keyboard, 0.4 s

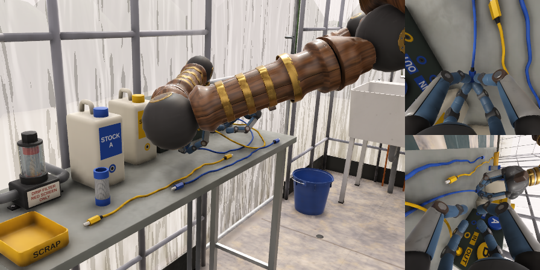R 85 361 1350, -71 44 -55, -68 -64 37, 37, tips 0 -29 179, 28 0 179, 0 28 179, -28 0 178. L -50 410 1215, -15 94 29, 93 24 -27, 9, tips 0 17 176, 17 -2 176, 2 -11 175, -11 1 175. Base. Camera 462, 1 29 96, 100 -2 0

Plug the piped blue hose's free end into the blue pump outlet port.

R> a30 r7 s47 e9 L> a2 r6 s4 i12 j7 x9 thumb 0 1 0 index 1 0 0 middle -1 -2 1 ring -2 0 1
